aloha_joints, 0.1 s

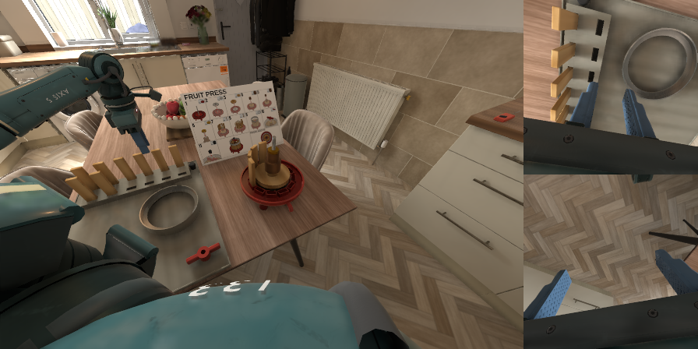R joints -1 118 25 114 -55 98 -147, 327 -352 342, 0 0 -100, 0 100 0, 110. L joints 100 92 -88 92 -90 102 -38, 355 557 204, 0 0 -100, -62 -78 0, 33. Torso joints 333. Base. Head 26 43. Camera 104 36 506, 66 32 -68, 43 -90 0
[1.740, 1.600, -1.534, 1.609, -1.570, 1.774, -0.662, 0.30, -0.014, 2.051, 0.430, 1.995, -0.960, 1.706, -2.565, 1.00, 0.333, 0.000, 0.000, 0.000, 0.449, 0.751]

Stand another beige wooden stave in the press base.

[1.737, 1.688, -1.525, 1.558, -1.597, 1.781, -0.804, 0.30, -0.014, 2.058, 0.435, 1.987, -0.953, 1.711, -2.568, 1.00, 0.330, 0.000, 0.000, 0.000, 0.447, 0.750]
